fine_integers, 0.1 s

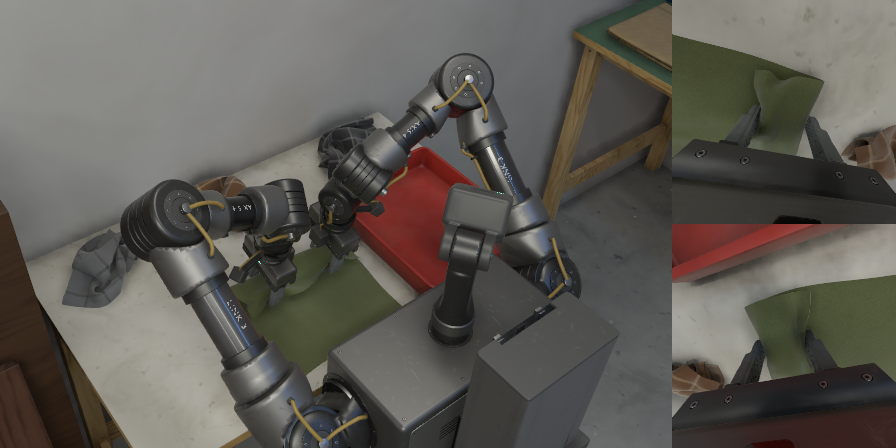R 443 -64 22, 24 0 -97, -97 2 -24, 54. L 446 81 24, 24 -1 -97, 97 -2 24, 63. Base. Camera -457 659 1212, 56 -46 -69, -61 -79 3
44314,-6373,2225,-20740,21152,-2505,5435,44599,8078,2391,21181,20681,2470,6346,0,0,0

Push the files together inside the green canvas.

44718,-6415,2127,-21093,21517,-1811,6832,44913,8079,2193,21561,21050,1816,7647,9,-1,1
